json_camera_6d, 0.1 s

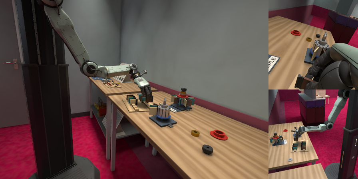R 108 55 971, 31 93 20, 28 11 -95, 0, tips 20 46 148, 31 65 150, 9 65 150, -13 49 71. Base. Camera 372, 6 -97 -24
{"arm": {"position": [0.108, 0.055, 0.971], "rotation": [0.909, -0.350, 0.228, 0.282, 0.113, -0.953], "gripper": 0.000, "thumb": [0.020, 0.046, 0.148], "index": [0.031, 0.065, 0.150], "middle": [0.009, 0.065, 0.150], "ring": [-0.013, 0.049, 0.071]}, "base": [0.000, 0.000, 0.000]}

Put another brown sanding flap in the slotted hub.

{"arm": {"position": [0.106, 0.027, 0.939], "rotation": [0.897, -0.358, 0.258, 0.315, 0.112, -0.942], "gripper": 0.000, "thumb": [0.022, 0.059, 0.144], "index": [0.029, 0.057, 0.147], "middle": [0.008, 0.058, 0.147], "ring": [-0.013, 0.050, 0.068]}, "base": [0.000, 0.000, 0.000]}
